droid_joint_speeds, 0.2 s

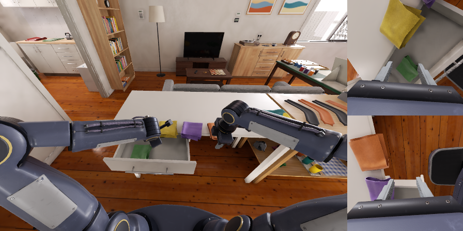R joints 46 17 73 109 -43 70 131, 414 -190 954, 20 0 -98, -98 0 -20, 56. L joints 4 16 38 120 -63 55 10, 436 132 925, 48 13 -87, -73 -48 -48, 64. Torso joints 406. Base. Camera 56 4 1427, 75 4 -66, 5 -100 0

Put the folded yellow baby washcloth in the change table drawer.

[0.00, 0.00, 0.00, 0.00, 0.00, 0.00, 0.00, 0.49, -0.12, 0.02, -0.02, 0.23, -0.53, -0.22, 0.12, 0.42, 0.000, 0.000, 0.000, 0.00]
